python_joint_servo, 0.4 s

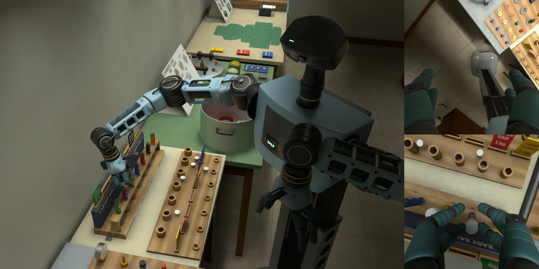R joints 63 63 -82 65 -85 85 121, 437 -454 179, -25 16 -96, 51 86 0, 19, tips 19 -18 131, 19 18 131, -19 18 131, -19 -18 131. L joints 146 59 -114 121 -54 98 -32, 350 216 526, 0 0 -100, 0 -100 0, 112, tips 19 66 131, 19 -66 131, -19 -66 131, -19 66 131. Torso joints 869. Base. Camera 853 563 1189, -49 -64 -59, -81 59 2
right.servo_j([1.104, 1.108, -1.434, 1.142, -1.478, 1.480, 2.107])
right.gripper.move(0.019)
right.move_thumb(0.019, -0.018, 0.131)
right.move_index(0.019, 0.018, 0.131)
right.move_middle(-0.019, 0.018, 0.131)
right.move_ring(-0.019, -0.018, 0.131)
left.servo_j([2.554, 1.033, -1.996, 2.108, -0.942, 1.716, -0.555])
left.gripper.move(0.112)
left.move_thumb(0.019, 0.066, 0.131)
left.move_index(0.019, -0.066, 0.131)
left.move_middle(-0.019, -0.066, 0.131)
left.move_ring(-0.019, 0.066, 0.131)
torso.move(0.869)
base.move(0.000, 0.000, 0.000)

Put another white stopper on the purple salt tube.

right.servo_j([1.099, 1.104, -1.436, 1.133, -1.478, 1.474, 2.101])
right.move_middle(-0.019, 0.014, 0.130)
right.move_ring(-0.019, -0.014, 0.129)
